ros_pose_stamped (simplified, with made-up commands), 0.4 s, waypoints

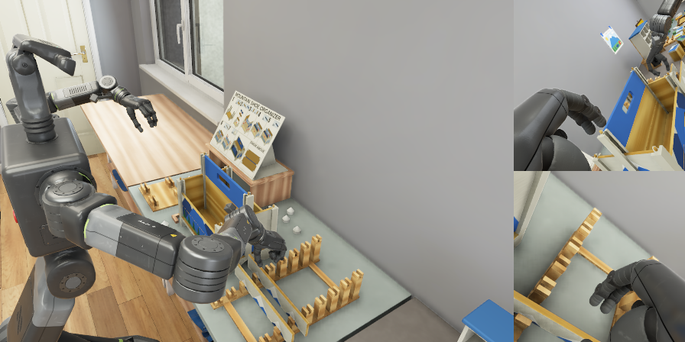R 484 -285 952, -1 0 -100, 100 -1 -1, 36, tips 15 21 124, 24 73 126, 6 72 125, -10 40 66, -21 39 59. L 335 355 1183, 25 -43 -87, -43 75 -50, 60, tips 15 -9 124, 24 -84 125, 6 -84 125, -10 -40 66, -21 -39 60. Base. Camera -2 -944 1719, 48 73 -49, 85 -53 4
right_pose: {position: {x: 0.4836, y: -0.2854, z: 0.9518}, orientation: {x: -0.710, y: -0.704, z: 0.002, w: 0.002}}
right_gripper: {position: 0.0364}
right_thumb: {thumb_x: 0.0149, thumb_y: 0.0212, thumb_z: 0.1243}
right_index: {index_x: 0.0235, index_y: 0.0728, index_z: 0.1259}
right_middle: {middle_x: 0.0063, middle_y: 0.0724, middle_z: 0.1252}
right_ring: {ring_x: -0.0096, ring_y: 0.0401, ring_z: 0.0662}
right_little: {little_x: -0.0214, little_y: 0.0387, little_z: 0.0595}
left_pose: {position: {x: 0.3350, y: 0.3548, z: 1.1832}, orientation: {x: -0.247, y: 0.934, z: -0.248, w: 0.068}}
left_gripper: {position: 0.0599}
left_thumb: {thumb_x: 0.0150, thumb_y: -0.0091, thumb_z: 0.1242}
left_index: {index_x: 0.0239, index_y: -0.0840, index_z: 0.1253}
left_middle: {middle_x: 0.0062, middle_y: -0.0839, middle_z: 0.1250}
left_ring: {ring_x: -0.0095, ring_y: -0.0400, ring_z: 0.0664}
left_little: {little_x: -0.0213, little_y: -0.0391, little_z: 0.0597}
base: {forward: 0.0000, left: 0.0000, turn_left: 0.000}

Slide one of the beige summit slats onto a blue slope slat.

right_pose: {position: {x: 0.4929, y: -0.3256, z: 0.9032}, orientation: {x: -0.707, y: -0.707, z: 0.002, w: 0.002}}
right_gripper: {position: 0.0361}
right_thumb: {thumb_x: 0.0151, thumb_y: 0.0213, thumb_z: 0.1243}
right_index: {index_x: 0.0235, index_y: 0.0729, index_z: 0.1259}
right_middle: {middle_x: 0.0062, middle_y: 0.0718, middle_z: 0.1252}
right_ring: {ring_x: -0.0097, ring_y: 0.0402, ring_z: 0.0663}
right_little: {little_x: -0.0212, little_y: 0.0387, little_z: 0.0595}
left_pose: {position: {x: 0.3353, y: 0.3558, z: 1.1830}, orientation: {x: -0.247, y: 0.934, z: -0.248, w: 0.068}}
left_gripper: {position: 0.0594}
left_thumb: {thumb_x: 0.0152, thumb_y: -0.0096, thumb_z: 0.1242}
left_index: {index_x: 0.0238, index_y: -0.0842, index_z: 0.1253}
left_middle: {middle_x: 0.0062, middle_y: -0.0840, middle_z: 0.1250}
left_ring: {ring_x: -0.0095, ring_y: -0.0400, ring_z: 0.0665}
left_little: {little_x: -0.0209, little_y: -0.0384, little_z: 0.0589}
base: {forward: 0.0002, left: 0.0005, turn_left: 0.000}
